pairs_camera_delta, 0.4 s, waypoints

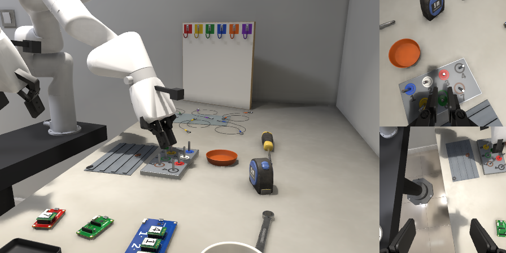R -344 -42 670, 12 75 65, 92 16 -35, 89. L -62 27 852, 38 92 -5, -63 22 -75, 17. Camera 336, 0 -96 -28

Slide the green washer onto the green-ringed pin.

R: position x=+0 y=+0 z=+0 | L: position x=+0 y=+9 z=+3 grip=-1
